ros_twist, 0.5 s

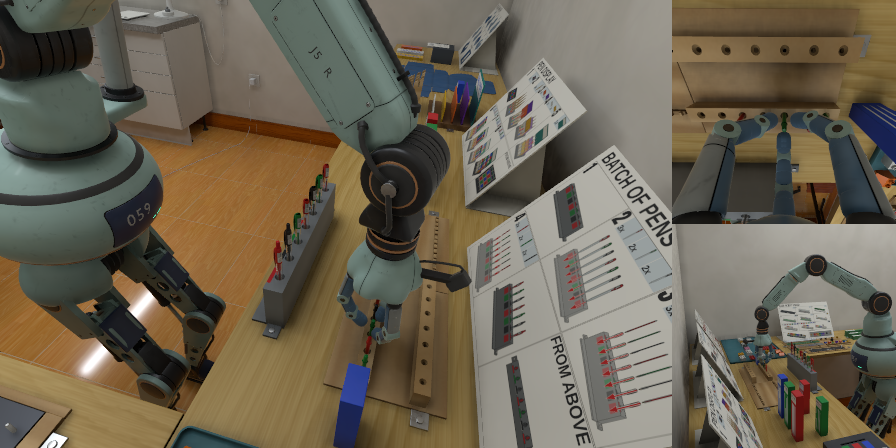R 551 -133 841, 0 0 -100, -50 -86 0, 18, tips 0 -17 147, 15 9 147, -15 8 146. Base. Camera 548 -459 1270, -15 77 -62, 97 24 6

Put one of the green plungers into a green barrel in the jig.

twist: {linear: {x: 0.000, y: 0.000, z: 0.000}, angular: {x: 0.00, y: 0.00, z: 0.00}}
gripper: {position: 0.001}
thumb: {thumb_x: 0.000, thumb_y: 0.020, thumb_z: 0.000}
index: {index_x: -0.018, index_y: -0.010, index_z: 0.000}
middle: {middle_x: 0.013, middle_y: -0.008, middle_z: 0.000}
cmd_vel: {linear: {x: 0.000, y: 0.000}, angular: {z: 0.000}}
